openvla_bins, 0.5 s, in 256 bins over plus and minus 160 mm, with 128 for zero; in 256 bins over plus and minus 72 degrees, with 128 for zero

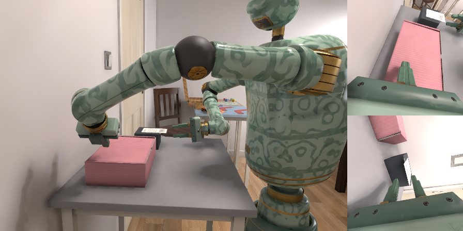R 8 74 1124, -99 10 5, -11 -98 -18, 34. L -219 89 775, -3 55 84, 100 3 1, 0. Base. Camera 369, 2 -98 -20

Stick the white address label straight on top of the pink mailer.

111 128 129 128 128 128 64 128 128 127 128 128 128 0 128 128 128
